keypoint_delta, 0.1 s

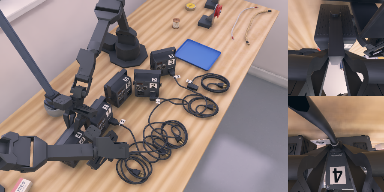R -211 888 459, -70 62 36, -45 0 -89, 25. L -262 799 484, -25 74 -63, 90 -7 -43, 18. Camera 928, 0 78 63, 100 0 0

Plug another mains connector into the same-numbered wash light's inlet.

R501500499510500521489500480 L500500500491501504509499495
